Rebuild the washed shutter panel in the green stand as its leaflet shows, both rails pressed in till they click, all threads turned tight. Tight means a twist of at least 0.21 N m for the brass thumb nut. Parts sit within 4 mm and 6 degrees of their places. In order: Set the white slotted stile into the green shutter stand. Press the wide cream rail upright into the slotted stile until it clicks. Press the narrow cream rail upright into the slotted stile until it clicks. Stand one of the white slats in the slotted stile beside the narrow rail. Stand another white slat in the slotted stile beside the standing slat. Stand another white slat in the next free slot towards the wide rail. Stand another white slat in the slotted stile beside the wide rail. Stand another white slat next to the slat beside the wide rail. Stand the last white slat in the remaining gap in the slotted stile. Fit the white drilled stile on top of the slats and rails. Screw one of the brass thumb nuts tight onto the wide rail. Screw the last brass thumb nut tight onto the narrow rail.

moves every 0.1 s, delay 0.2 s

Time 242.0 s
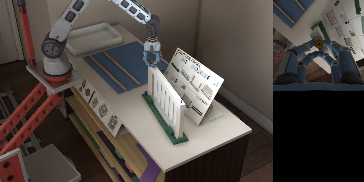C536 R523789709500600500599500484019t518483646i518519646m482503645r482494646e443675714

Ri497462479
Ri497462478
Ri496462478
R500501500500502500500t501513495i498479492m500480489r500520490
Rt500501500i500499500m500499500r500501500
Rt500499500i500501500m500501500r500499500
hold
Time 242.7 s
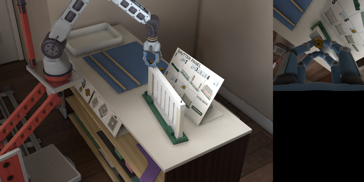C536 R523789709500600500597500477020t517482646i518519646m482504646r482493646e443674714

R500500500t500500499m500500499r500500499
Rt500500499i500500499m500500499r500500499
R500499500t500496500i500504500m500504500r500496500
R500499500t501491500i500509500m500512500r500488500
R500495500t501491501m500515501r500485501
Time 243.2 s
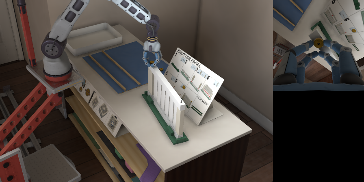C536 R522789709500600500597500476025t517480646i518521646m482506646r482491646e443674714

R499489500t501496501i500504501m500515501
R496481499t500500501i500500501
R492474497t500502500i500498500r500497500
R485471494t500503500i500497500
